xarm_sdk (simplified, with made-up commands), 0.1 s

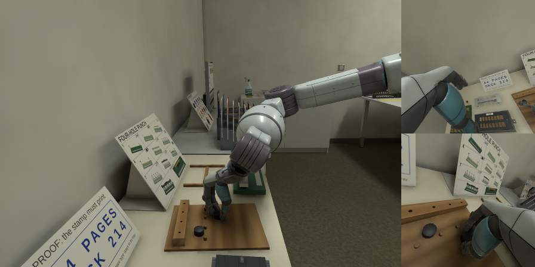R 774 -163 29, 0 0 -100, 49 -87 0, 23, tips 21 34 153, 34 77 155, 9 77 154. L 725 149 589, 0 0 -100, -99 -12 0, 119, tips 22 14 152, 30 -130 154, 6 -130 154. Camera 868 541 479, -7 -96 -26, -100 8 -4
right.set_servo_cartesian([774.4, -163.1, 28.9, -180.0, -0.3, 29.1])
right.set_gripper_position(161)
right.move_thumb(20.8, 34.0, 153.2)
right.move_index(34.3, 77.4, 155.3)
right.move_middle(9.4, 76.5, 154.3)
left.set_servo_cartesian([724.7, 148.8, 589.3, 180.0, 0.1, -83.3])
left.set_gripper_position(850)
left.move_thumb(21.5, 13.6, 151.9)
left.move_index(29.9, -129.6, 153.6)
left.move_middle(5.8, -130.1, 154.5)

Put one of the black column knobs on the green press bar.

right.set_gripper_position(55)
right.move_thumb(21.8, 41.0, 152.2)
right.move_index(33.3, 72.4, 154.3)
right.move_middle(8.4, 73.5, 153.3)
left.set_servo_cartesian([724.8, 148.9, 589.4, 180.0, 0.1, -83.3])
